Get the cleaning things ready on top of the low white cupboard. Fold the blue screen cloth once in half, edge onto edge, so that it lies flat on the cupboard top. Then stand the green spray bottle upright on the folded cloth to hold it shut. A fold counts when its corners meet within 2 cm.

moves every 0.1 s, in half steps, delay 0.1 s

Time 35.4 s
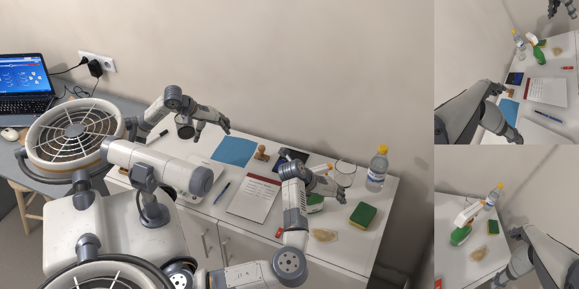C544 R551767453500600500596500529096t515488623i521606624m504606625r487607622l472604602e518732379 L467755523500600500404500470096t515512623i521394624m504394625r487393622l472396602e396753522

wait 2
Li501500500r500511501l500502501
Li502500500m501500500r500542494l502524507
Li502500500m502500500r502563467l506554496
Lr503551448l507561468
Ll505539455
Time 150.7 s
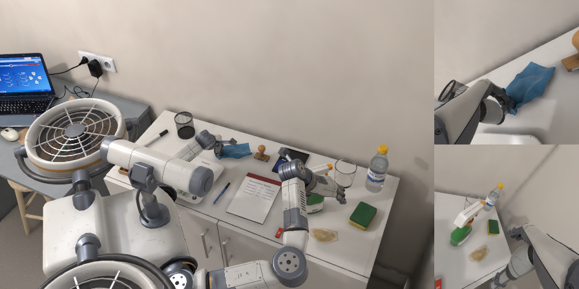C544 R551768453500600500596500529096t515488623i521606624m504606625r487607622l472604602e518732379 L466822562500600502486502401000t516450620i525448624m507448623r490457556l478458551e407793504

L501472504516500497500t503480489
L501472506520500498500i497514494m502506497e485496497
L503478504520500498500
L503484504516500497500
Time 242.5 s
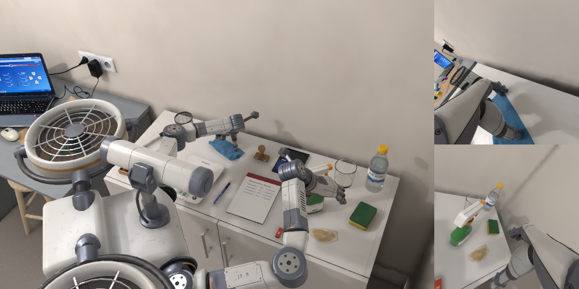C544 R551767453500600500596500529096t515488623i521606624m504606625r487607622l472604602e519733379 L481822579501600500551499414087t515504625i524402626m506403625r491460566l479461559e433759527

L503512495t501507498i500497500m500490500
L503510495m500491500
L503510495498500498500
Lm500496500
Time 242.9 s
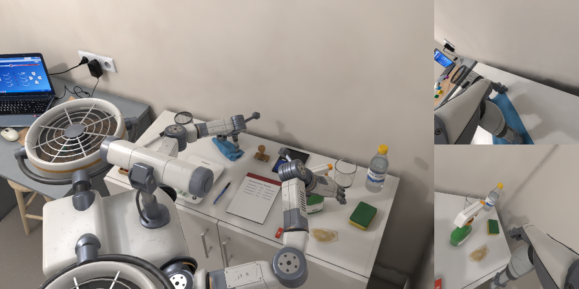C544 R551767453500600500596500529096t515488623i521606624m504606625r487607622l472604602e519733379 L482823578500600500552500415096t515511623i524398625m506395625r491460566l479461559e434759527

Lt501500500m500499501
Lt500499500m500501501
Lt500498500m500502501
Lt500497501m500503501
L500504500t500495501m500504501
L500498500t500493502m500505501
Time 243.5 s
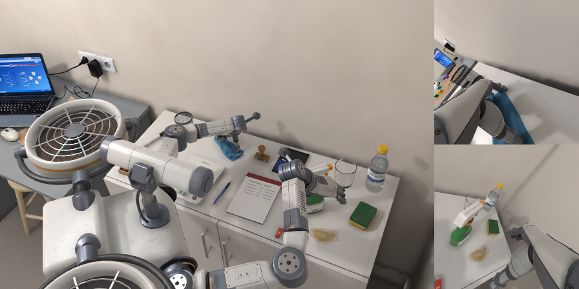C544 R551767453500600500596500529096t515488623i521606624m504606625r487607622l472604602e519733379 L482823578500600500553500415096t516511623i524398626m507392625r491460566l479461559e434759527

L500490498t500494501m500506501
L500482498m500506501
L500470500t499502500m500502500
L500460500t499504500
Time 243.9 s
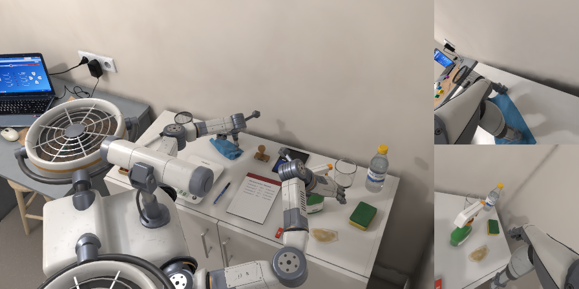C544 R551767453500600500596500529096t515488623i521606624m504606625r487607622l472604602e519733379 L482820578501600499552499415091t516504624i524398626m506399626r491460566l479461559e433759527

L502450502m500499499
L505448505
L505460505
L503474504
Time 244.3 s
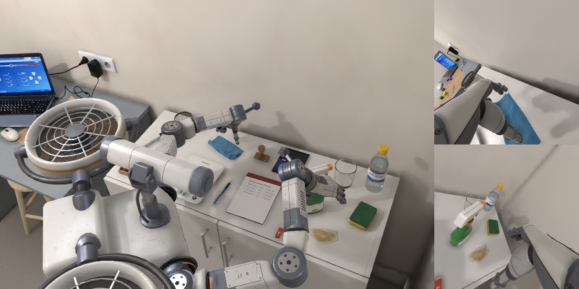C544 R551767453500600500596500529096t515488623i521606624m504606625r487607622l472604602e519733379 L483809578501600499552499415095t515508624i524398626m506398625r491460566l479461559e433756528

L500486502
hold
hold
hold
R500498500 L500498500e502492502
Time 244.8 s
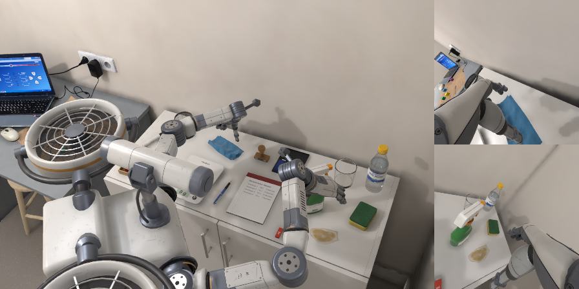C544 R551767453500600500596500529096t515488623i521606624m504606625r487607622l472604602e519733379 L483807579501600499552499415095t515508624i524398626m506398625r491460566l479461559e433755528

R500488500e500486500 L500488500e504482501
R500474500e500472500 L500474502500498500500e502472500
R500464500e500462500 L500464500e502462500
R500454500e500454500 L500454500e500456500
